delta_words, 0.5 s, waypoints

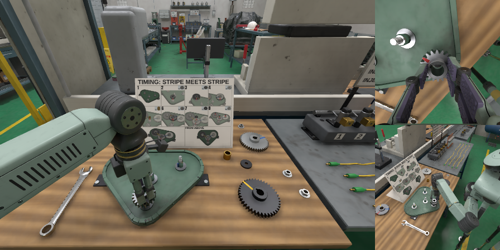R -124 394 256, 0 100 0, 56 0 -83, 35. Base. Camera 484, 0 57 82, 100 0 0

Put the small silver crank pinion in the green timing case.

R left 2 down 11 near 1 ccw 1 close 10 B500500499
